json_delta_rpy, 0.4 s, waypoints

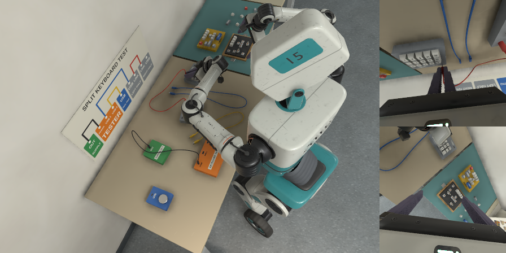R 488 -261 980, 41 -2 -91, 81 -45 37, 128. L 655 0 858, 73 24 -64, -32 95 0, 8. Base. Camera -163 544 2017, 43 -25 -87, -69 -71 -14

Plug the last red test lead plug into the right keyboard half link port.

{"right": {"position": {"x": 0.2, "y": 0.5, "z": 0.2}}, "left": {"position": {"x": -0.4, "y": 0.5, "z": -11.6}, "rotation": {"roll": -0.5, "pitch": 0.1, "yaw": 0.0}, "grip": 0.00}, "base": {"forward": 0.7, "left": 0.0, "turn_left": 0.0}}
